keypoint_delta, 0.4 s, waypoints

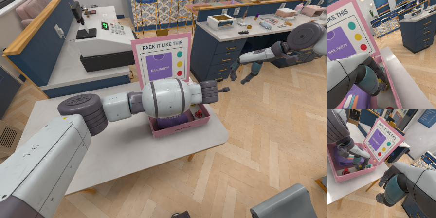R 387 407 515, 0 100 0, -76 0 64, 25, tips 21 35 154, 30 81 155, 6 81 154. L 181 554 503, 13 98 14, 35 8 -93, 9, tips 22 -41 153, 30 -66 154, 6 -74 154. Base. Head -20 52. Camera 620, 0 79 62, 100 0 0

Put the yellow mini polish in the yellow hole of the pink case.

R500500500t500500500i500500500m500500501 L500501500502501495499500504t500502500i500498500m500498500 B500500500 E501500
